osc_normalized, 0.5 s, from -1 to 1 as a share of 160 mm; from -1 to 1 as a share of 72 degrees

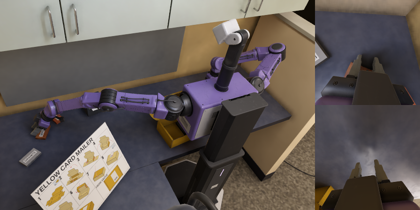R 359 -239 71, 0 0 -100, 1 -100 0, 40. L 418 869 23, 13 61 -78, 98 -21 0, 36. Base. Camera -628 744 1188, 61 -36 -71, -42 -90 11

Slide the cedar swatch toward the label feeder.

[0.000, 0.000, 0.000, 0.000, 0.000, 0.000, 0.15, -0.199, -0.372, -0.008, -0.105, 0.018, 0.005, 0.24, 0.000, 0.000, 0.000]
